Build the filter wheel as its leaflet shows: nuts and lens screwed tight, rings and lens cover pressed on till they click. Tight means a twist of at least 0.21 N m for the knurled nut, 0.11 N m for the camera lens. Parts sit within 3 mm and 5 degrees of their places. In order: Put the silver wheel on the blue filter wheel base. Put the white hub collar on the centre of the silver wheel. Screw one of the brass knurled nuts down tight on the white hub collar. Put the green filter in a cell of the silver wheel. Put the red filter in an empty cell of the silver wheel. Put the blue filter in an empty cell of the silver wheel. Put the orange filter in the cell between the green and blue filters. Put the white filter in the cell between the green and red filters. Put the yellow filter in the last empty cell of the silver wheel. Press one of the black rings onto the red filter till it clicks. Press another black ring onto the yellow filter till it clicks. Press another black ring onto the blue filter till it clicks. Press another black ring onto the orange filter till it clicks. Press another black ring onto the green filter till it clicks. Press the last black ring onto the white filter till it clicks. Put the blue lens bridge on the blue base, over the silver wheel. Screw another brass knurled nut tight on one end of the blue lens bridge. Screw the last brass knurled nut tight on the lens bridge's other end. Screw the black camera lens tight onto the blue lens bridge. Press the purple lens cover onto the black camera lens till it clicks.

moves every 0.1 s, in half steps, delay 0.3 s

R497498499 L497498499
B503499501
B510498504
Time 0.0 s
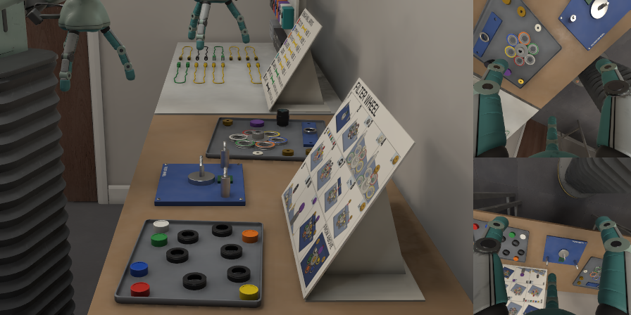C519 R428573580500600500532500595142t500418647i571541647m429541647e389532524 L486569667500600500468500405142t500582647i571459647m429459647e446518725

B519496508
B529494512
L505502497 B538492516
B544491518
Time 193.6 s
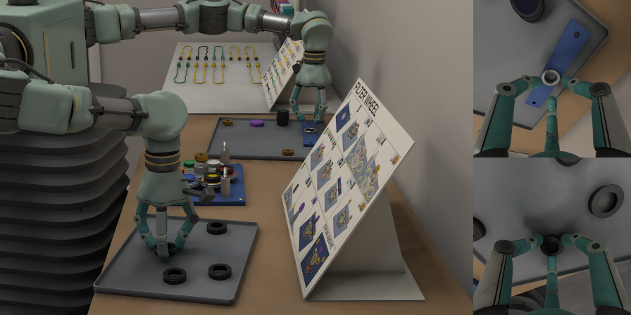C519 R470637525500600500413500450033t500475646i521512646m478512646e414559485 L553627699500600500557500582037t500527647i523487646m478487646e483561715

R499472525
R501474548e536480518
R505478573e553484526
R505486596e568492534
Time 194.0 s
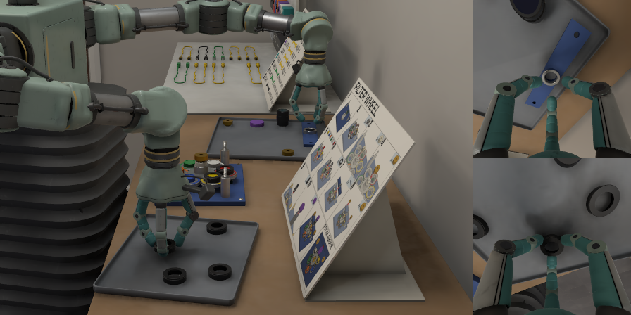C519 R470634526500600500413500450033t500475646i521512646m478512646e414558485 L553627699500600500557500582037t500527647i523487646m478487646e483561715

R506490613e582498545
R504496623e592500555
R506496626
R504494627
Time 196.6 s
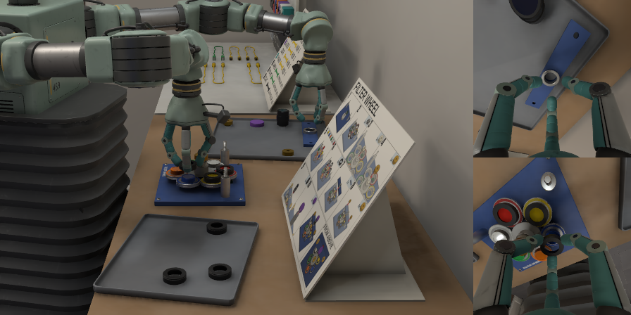C519 R475624596500600500413500450033t500475646i521512646m479512645e461554528 L553627699500600500557500582037t500527647i523487646m478487646e483561715

R497508499
R497516499
R497524499
R497524499
R497522499
R499518498m514492494
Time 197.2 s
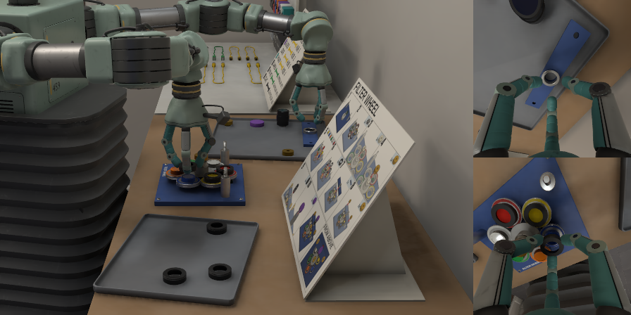C519 R475626596500600500413500450033t500475646i521512646m479512645e461555528 L553627699500600500557500582037t500527647i523487646m478487646e483561715

R499518498
R497516499
hold
hold
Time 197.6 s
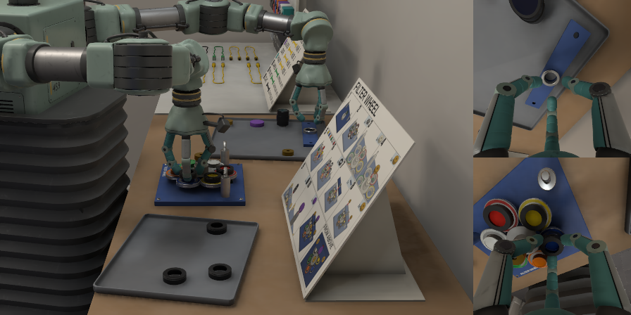C519 R475629596500600500413500450033t500475646i521512646m479512646e461558528 L553627699500600500557500582037t500527647i523487646m478487646e483561715

R496506497498500501500
hold
hold
R497498499500500500500
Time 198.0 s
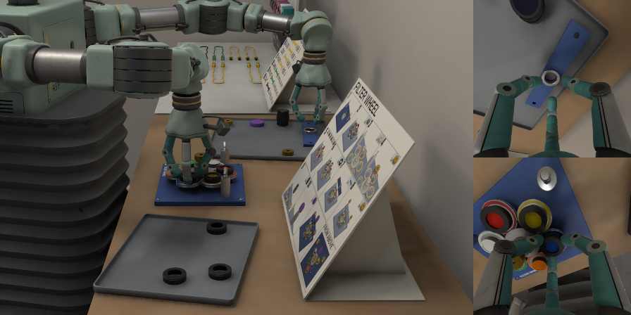C519 R475630596501600501413501450033t500476646i521512646m479513646e461558528 L553627699501600500557500582037t500527647i523487646m478487646e483561715

hold
hold
hold
R497498499
hold
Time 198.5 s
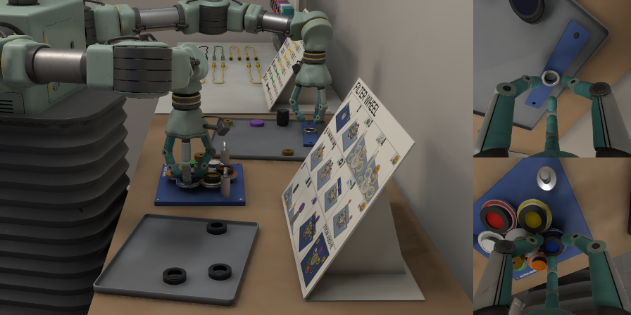C519 R475630596501600500413501450033t500476646i521512646m479513646e461558528 L553628699500600500557500582037t500527647i523487646m478487646e483561715

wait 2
Rt500511496i485491493m513491494
Rt500505498i493496497m506496497
Rt500499500i500500501m500501500
Rt500498500i501501500m499501500
Rt500497500i503501500m498501500
Rt500497500i503501500m498502500
Rm498501500
Rt500498500i502501500
Rt500498500
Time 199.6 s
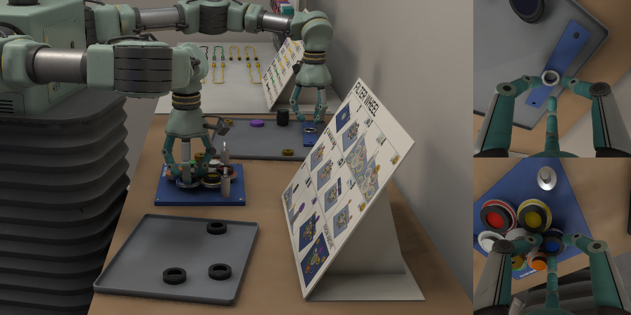C519 R475630596501600500413501450040t500472646i524514646m476515646e461558528 L553627699500600500557500582037t500527647i523487646m478487646e483561715

R496494497
R496488497
R497476490499500503500
R497464481i501500500m499500500
R499460456t500499501
R498464428i501501500m499501500
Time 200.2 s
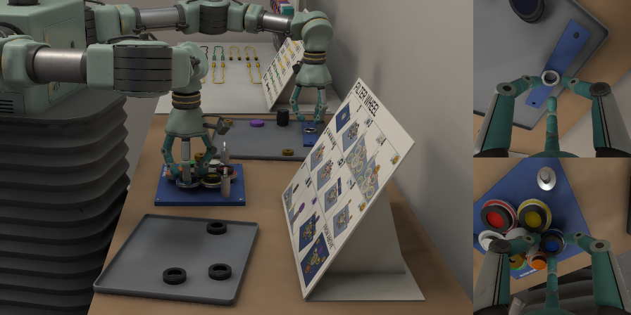C519 R475628595500600500413500450043t500470646i525515646m475515646e461557528 L553628699500600500557500582037t500527647i523487646m478487646e483561715

R498474396
R498482374
R499488362
R499492358
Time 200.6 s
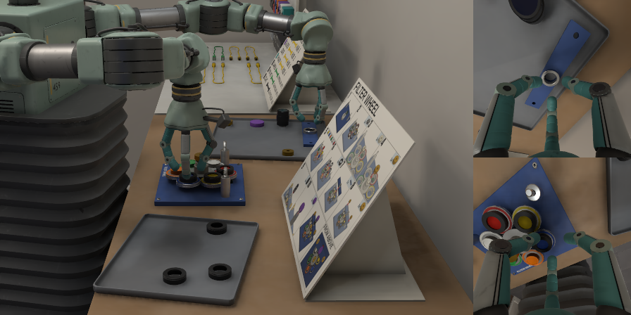C519 R475623583500600500413500450045t500469647i526516646m474516646e455553520 L553627699500600500557500582037t500527647i523487646m478487646e483561715

R499494358
R499496358
R501496357
R501498357
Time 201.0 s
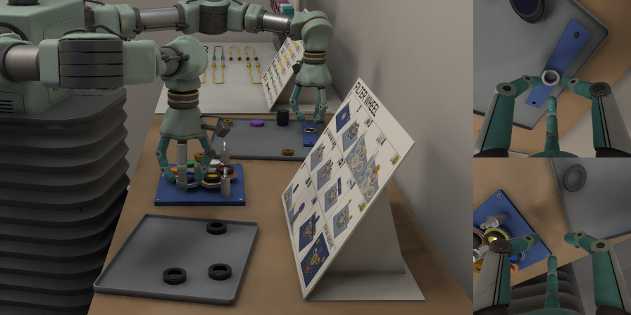C519 R475622563500600500413500450045t500469647i527516646m474516646e441551503 L553627699500600500557500582037t500527647i523487646m478487646e483561715

R501500357
R499504358
R500506360
R500508360
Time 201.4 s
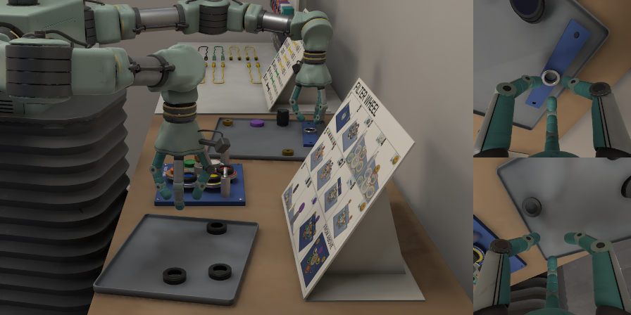C519 R476622539500600500413500450045t500469647i527516646m474516646e425552491 L553627699500600500557500582037t500527647i523487646m478487646e483561715

R501508366
R498510378
R499512402
R498514428
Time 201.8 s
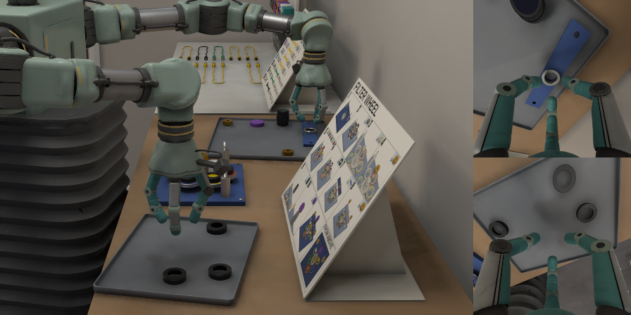C519 R476624516499600500413500450045t500469647i527516646m474516646e413553485 L553627699500600500557500582037t500527647i523487646m478487646e483561715

R499512456
R498506479
hold
R499498498
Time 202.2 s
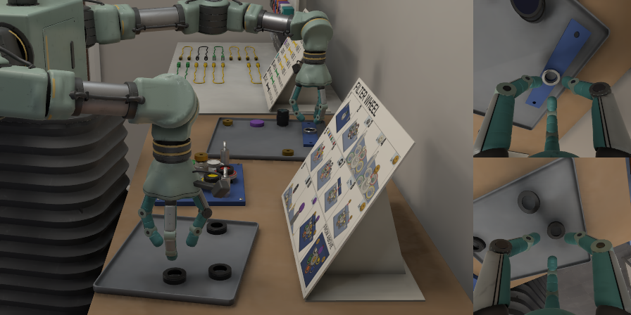C519 R475626502499600500413500450045t500469647i527516646m474516646e408555483 L553627699500600500557500582037t500527647i523487646m478487646e483561715

R498498501499500498500
hold
hold
R499514503
R498532505
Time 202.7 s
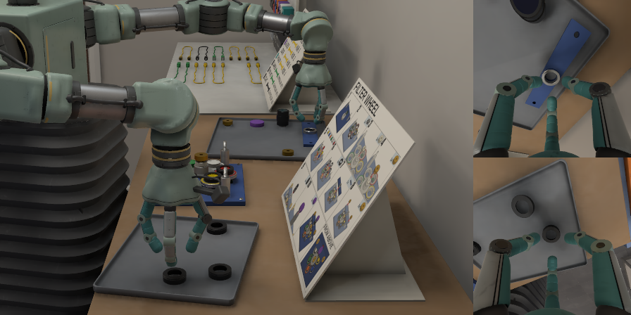C519 R476627501500600500413500450045t500469647i527516646m474516646e408556483 L553627699500600500557500582037t500527647i523487646m478487646e483561715

R498544505
R499542503e515514504
R499532503e513506505
R498524501e511504504
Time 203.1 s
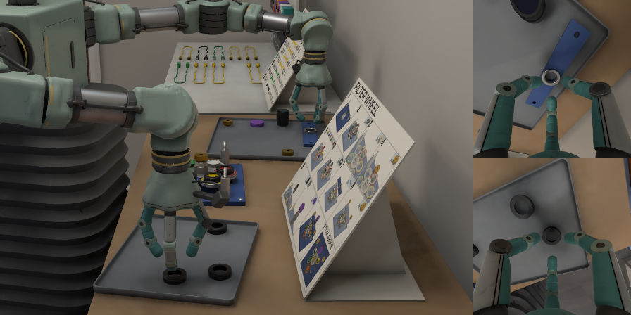C519 R476632501500600500413500450045t500469647i527516646m474516646e408557483 L553627699500600500557500582037t500527647i523487646m478487646e483561715

R498518501
R498512501
hold
hold
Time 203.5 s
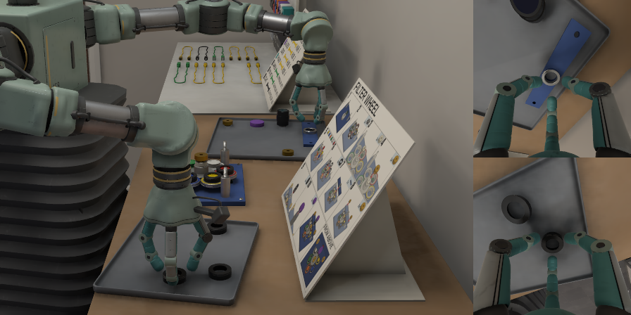C519 R476636501500600500413500450045t500469647i527516646m474516646e410559484 L553627699500600500557500582037t500527647i523487646m478487646e483561715

hold
hold
Rt500499500
R496498502
R497498504
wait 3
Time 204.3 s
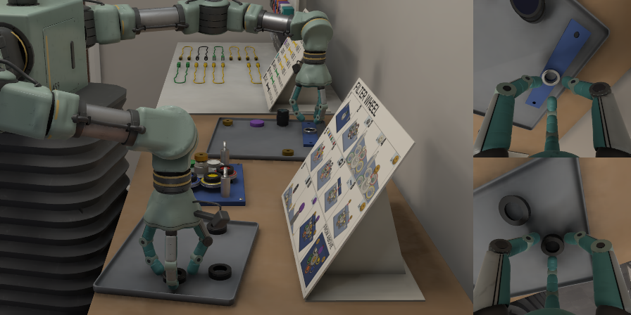C519 R476637501500600500413500450046t500469647i527516646m474516646e410559484 L553627699500600500557500582037t500527647i523487646m478487646e483561715

Rt500504500i497498500m502498500
Rt500505500m503498500
Rt500505500i496498500
Rt500505500i496498500m503498500
Rt500505500i496498500m503498500
Rt500502500i499499500m503498500
